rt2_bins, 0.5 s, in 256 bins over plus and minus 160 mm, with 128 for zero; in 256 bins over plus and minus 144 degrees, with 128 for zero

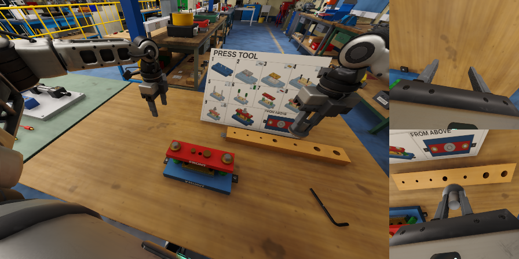R 492 -194 131, 0 0 -100, 19 -98 0, 24. L 481 300 94, 0 0 -100, 100 5 0, 72. Base. Head 19 46. Camera 116 26 412, 66 22 -72, 32 -95 0

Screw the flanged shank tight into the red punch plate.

0 73 214 146 128 128 150 255 128 128 128 128 128 128 88 128 128 128 128 128
